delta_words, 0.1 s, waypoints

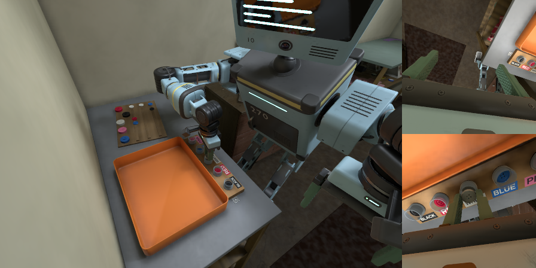R 46 562 529, 5 100 2, -35 0 94, 27. L 253 329 144, 0 100 -1, -62 1 78, 110. Base. Camera 628, 2 65 76, 100 -3 0

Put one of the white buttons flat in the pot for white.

R down 5 open 10 L away 1 tipaway 0 B500500500
